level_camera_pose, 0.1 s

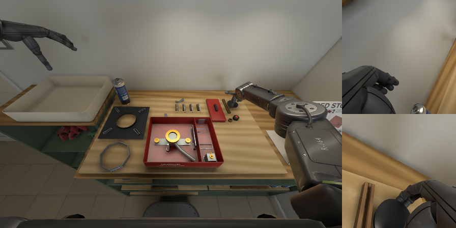R 418 529 571, 0 100 0, 50 -1 87, 64, tips 13 2 105, 21 78 106, 5 79 105, -8 34 50, -18 33 45. L -361 154 389, 16 95 26, -50 31 -81, 81, tips 13 10 103, 18 -89 104, 3 -90 105, -11 -90 102, -24 -88 86. Base. Head 0 48. Camera 561, 0 74 67, 100 0 0
R605632393500600500550499587064t500500500i500500500m500500500r500500500l500500500 L410539347516595526450531419081t500500500i500500500m500500500r500500500l500500500 B500500500 E500500

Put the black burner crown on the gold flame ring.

R604626392500600500548500587049t502517500i498491501m500492500r500501498l500501499 L410538347516595526450531419081
